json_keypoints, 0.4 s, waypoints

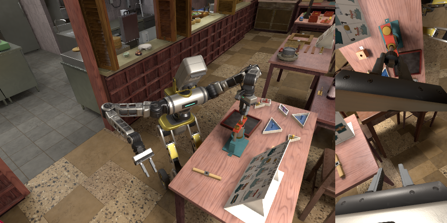R 393 -402 114, 76 13 -64, 17 -99 0, 38. L 377 206 292, 1 0 -100, -100 3 -1, 31. Base. Camera 1043 -550 1009, -74 31 -60, 42 90 -6
{"right": {"points": [302.3, -417.7, 191.0, 388.0, -373.6, 113.9, 398.0, -430.6, 114.0]}, "left": {"points": [376.3, 206.5, 412.0, 351.9, 207.1, 291.7, 403.0, 205.8, 292.2]}, "base": [0.0, 0.0, 0.000]}

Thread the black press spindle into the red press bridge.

{"right": {"points": [302.2, -417.8, 191.0, 387.9, -373.6, 113.9, 397.9, -430.6, 114.0]}, "left": {"points": [375.4, 205.8, 402.2, 355.9, 206.4, 282.0, 397.1, 205.4, 282.4]}}
